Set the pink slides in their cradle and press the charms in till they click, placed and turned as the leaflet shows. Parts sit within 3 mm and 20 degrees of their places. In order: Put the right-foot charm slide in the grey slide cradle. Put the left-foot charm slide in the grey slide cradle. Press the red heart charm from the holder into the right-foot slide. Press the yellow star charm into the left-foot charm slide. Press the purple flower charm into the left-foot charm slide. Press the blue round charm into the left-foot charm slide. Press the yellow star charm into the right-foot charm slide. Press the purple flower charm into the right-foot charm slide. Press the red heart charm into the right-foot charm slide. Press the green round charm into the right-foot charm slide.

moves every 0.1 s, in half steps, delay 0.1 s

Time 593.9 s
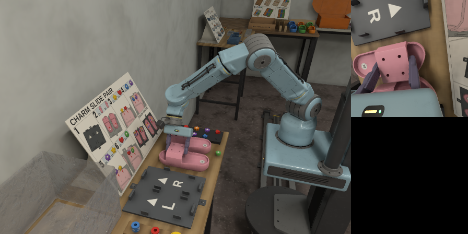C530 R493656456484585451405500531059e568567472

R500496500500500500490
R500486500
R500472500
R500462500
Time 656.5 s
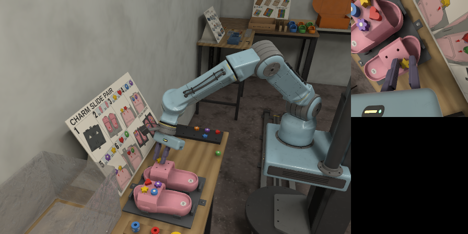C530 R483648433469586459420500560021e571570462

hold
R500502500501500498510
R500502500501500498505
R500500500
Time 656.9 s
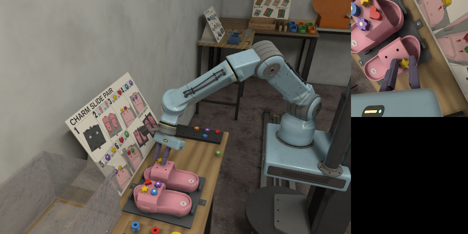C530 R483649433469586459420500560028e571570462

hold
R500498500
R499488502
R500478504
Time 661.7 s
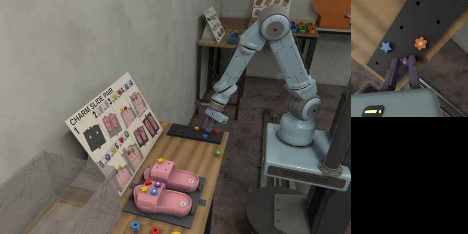C530 R532663504460588474446500584022e585547494

R490468483
R478462466
R465454445
R455452432
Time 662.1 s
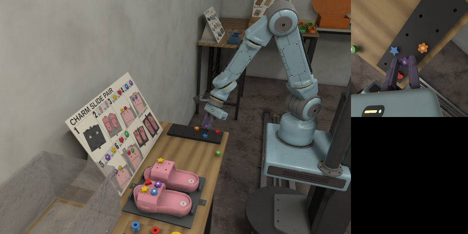C530 R531657502460588474446500584022e591544494

R452452424
R451456424e513502460
R449464421e503510453
R447474418e493516451
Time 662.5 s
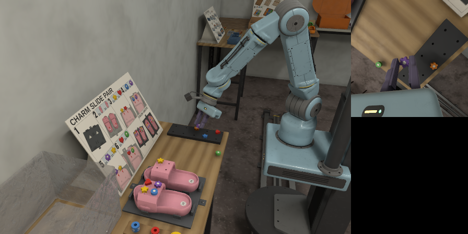C530 R520645485459588474446500584022e596543488

R445482417e483522449
R447492416e478528446
R447498416
R446500415
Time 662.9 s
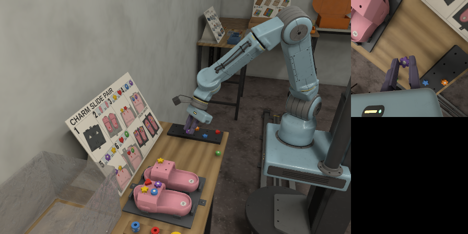C530 R508641467459588474446500584022e593547476

R443500416
R444502414
R446502415498500499500
R447502418
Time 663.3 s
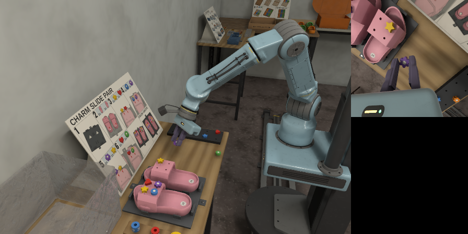C530 R496641448459588474446500584022e588556464

R451500424
R459502438
R472506459
R485508478
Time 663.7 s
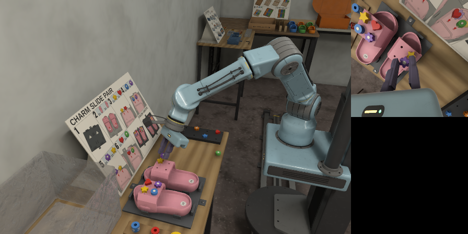C530 R486641431460588474446500584022e581567454

R495506491
R498504499
R499502502
hold
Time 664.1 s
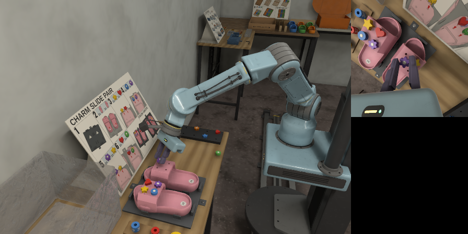C530 R484643428459587474446500584022e580569453

hold
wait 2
R492504494
R484510491
R486514492
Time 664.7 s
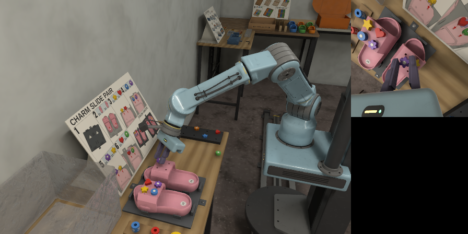C530 R483643428459587474446500584022e579570453

R493514495500502500500
R497512497
R499512497
R500512500
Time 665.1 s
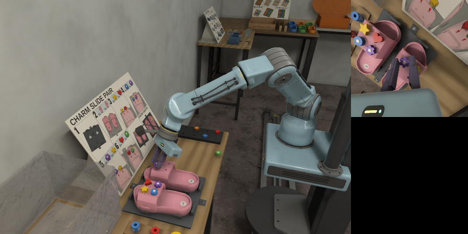C530 R481646427459588474447500585022e577573452

R502516501
R500518500
R502522501
R502526501
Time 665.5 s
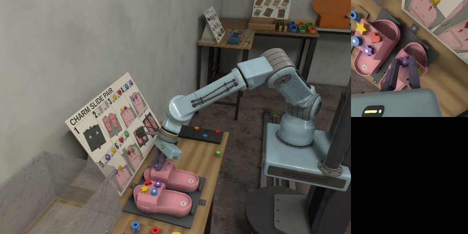C530 R481648427459587474447500585022e577574451

hold
R500512500
R502502501
R502500501
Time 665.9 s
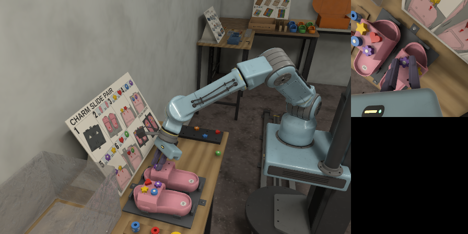C530 R481648427459587473447501585022e577573452

hold
R500500500
hold
R500500500500500500510
R500500500500500500505
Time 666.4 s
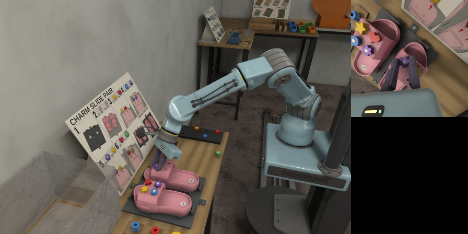C530 R481648427459587474447500585022e577574451

hold
hold
R500498500
R499488502
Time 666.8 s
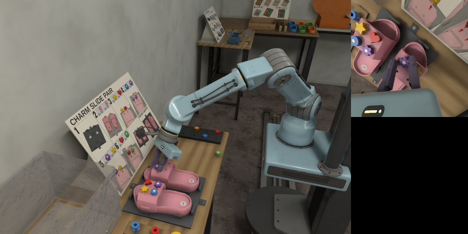C530 R481648427459587474447500585027e577574451

R500478504
R512478516501502498500
R526482531501506498500
R546490555501512498500
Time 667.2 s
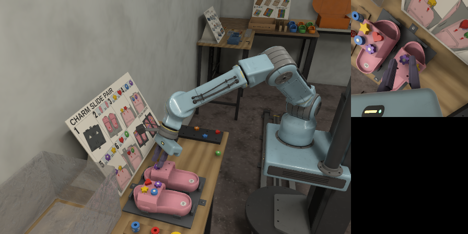C530 R482645428459588474447500585027e578571452

R562496573501516498500
R569498581502518496500
R570500583504518495500
R572500584504518495500
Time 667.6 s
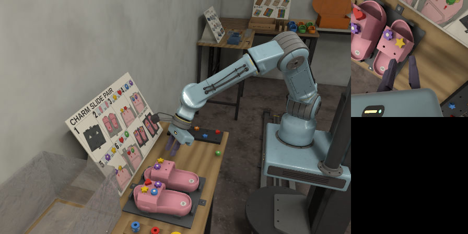C530 R492643440458588478455501589027e587561457

R572500584502518496500
R570500583502518496500
R570500583502518496500
R570500583502518496500
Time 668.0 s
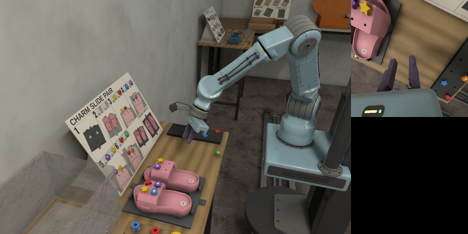C530 R510643461458590486469501595027e597550465

R571500586502518495500
R572500584502520495500e542472534
R570502583502520496500e540474537
R569510583502518496500e532476542
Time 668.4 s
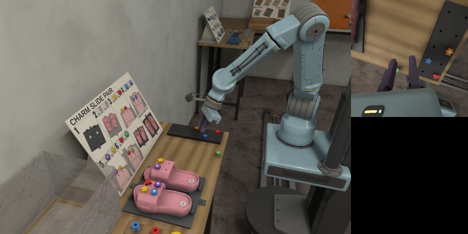C530 R523643478459591491481500598027e606543474

R569518583502518496500
R563532576502518496500
R554542565502516496500
R539540546502512496500e479500528
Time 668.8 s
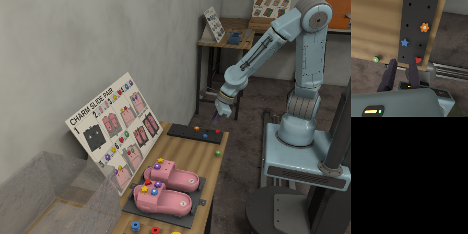C530 R540648497461592498496500600027e611538485

R525532528499508497500e478504516
R510520511e482504512
R502510505e490502507
Re496502500
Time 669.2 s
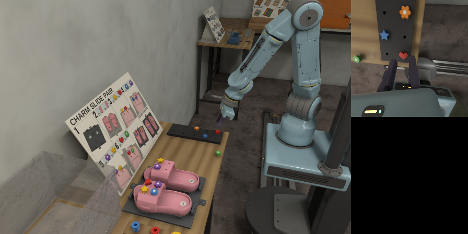C530 R546654504462593501502500600027e607538490

R500502500
hold
hold
hold
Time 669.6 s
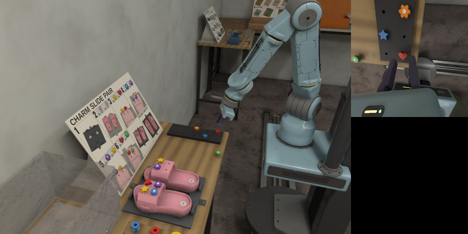C530 R546655504463593500502500600027e606539491

R497514497500502500503
R497528492500504500503
R494534493500506500503
R493530497
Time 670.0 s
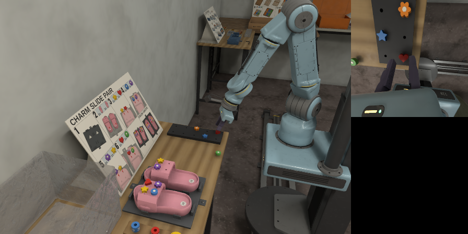C530 R546659503463593501504500600030e603540489

R490526498
R493514497
R498504495
hold
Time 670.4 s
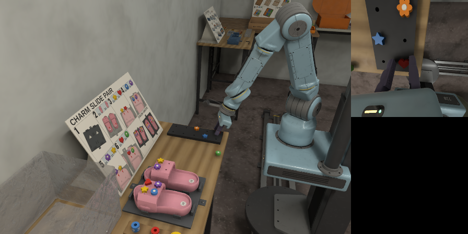C530 R544663502463593502505500600030e596544482

hold
R500500500502500501470
hold
R500500500500500500500
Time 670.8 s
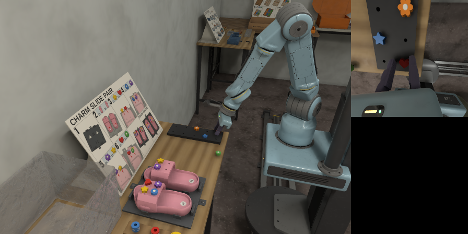C530 R544663502462593502505500600025e596544481

hold
hold
R501494498
R500482500
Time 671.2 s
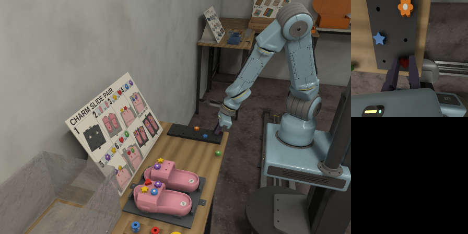C530 R544663502462593502505500600021e596544481

R500478496499500497500
R493478490e520480555
R489480486499500502500e517490521
R489482486e518498475
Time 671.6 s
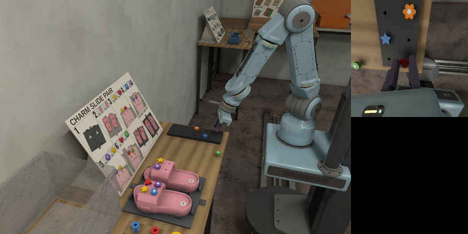C530 R543659501463593502505500600021e601541490

R486478477e520504450
R481474470501500498500e521504448
R477472464e521506452
R472472459e519506456
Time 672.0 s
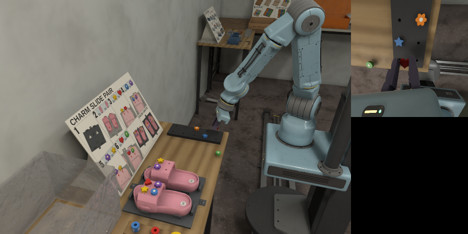C530 R540653495463593501505500600021e605541482

R464464447e520510450
R455458434
R448462425
R446470419
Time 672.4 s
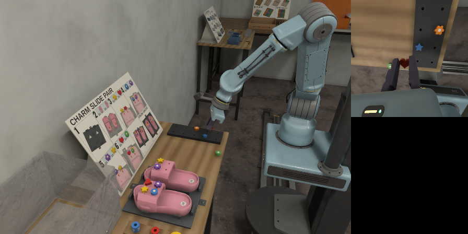C530 R533646485463593502505500600021e609543471

R443480416
R441488415
R441496415
R441498415
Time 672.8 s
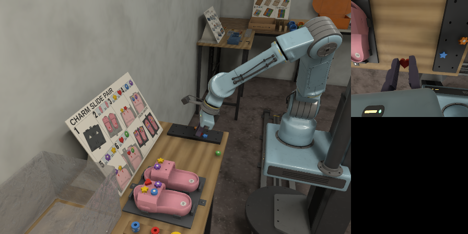C530 R520641467463593502506500600021e608551456

R441500415
R441502415
R441502415
R443502416
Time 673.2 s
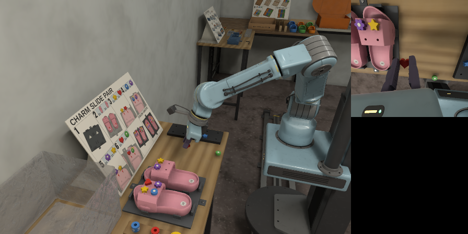C530 R506641446463593502506500600021e602562445

R446502419
R449502427498500499500
R461504444
R476508465
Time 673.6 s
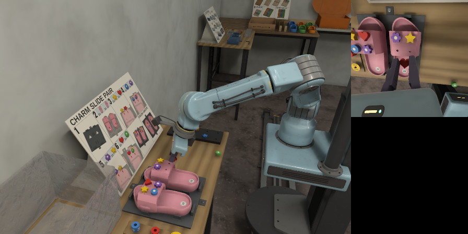C530 R495641429463593502506500600021e593574438

R488508484
R495506496
hold
hold
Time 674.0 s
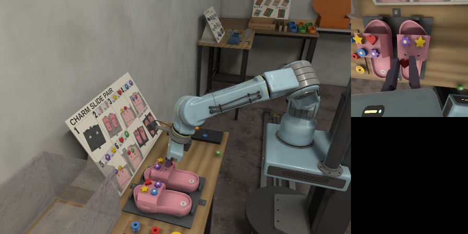C530 R492642425463593502506501600021e590578437

hold
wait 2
R488506501
R479510502500498500500
R482514501
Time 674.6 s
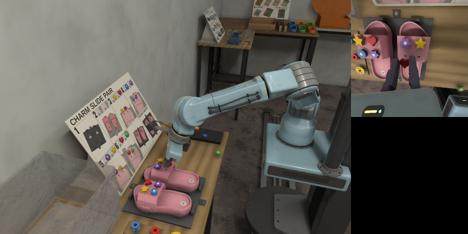C530 R491643426463593502506501600021e589578437

R493514501
R497514501
R498512499
R500512500
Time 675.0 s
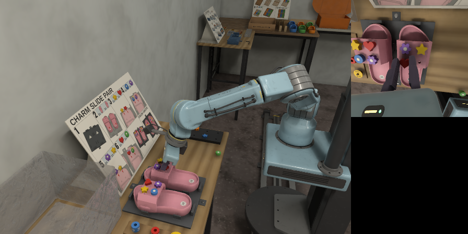C530 R489646426463593501505501600021e586580437

R500516500
R500518500
R500524500
R500526500
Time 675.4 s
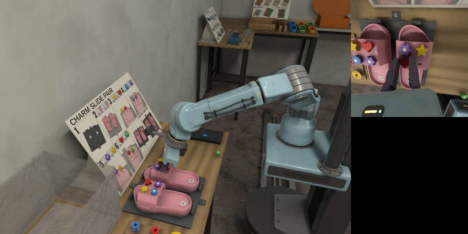C530 R489648426462593501505501600021e586581436

hold
R500514500
R500504500
R500500500
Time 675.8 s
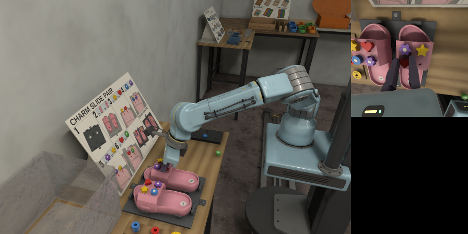C530 R489648426462593501505501600021e586581436

hold
hold
hold
R500500500498500499510
R500500500498500499504
